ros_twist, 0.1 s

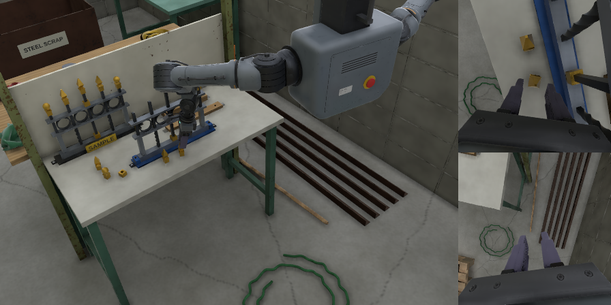R 460 -347 374, 22 14 -97, 54 -84 0, 27. L 447 437 73, 7 25 -97, 96 -27 0, 42. Base. Camera -948 843 1260, 68 -31 -66, -45 -89 -5

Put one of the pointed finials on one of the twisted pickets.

right_twist: {linear: {x: 0.000, y: 0.000, z: 0.000}, angular: {x: 0.00, y: 0.00, z: 0.00}}
right_gripper: {position: 0.027}
left_twist: {linear: {x: 0.006, y: 0.026, z: -0.099}, angular: {x: 0.00, y: 0.00, z: 0.00}}
left_gripper: {position: 0.042}
cmd_vel: {linear: {x: 0.000, y: 0.000}, angular: {z: 0.00}}
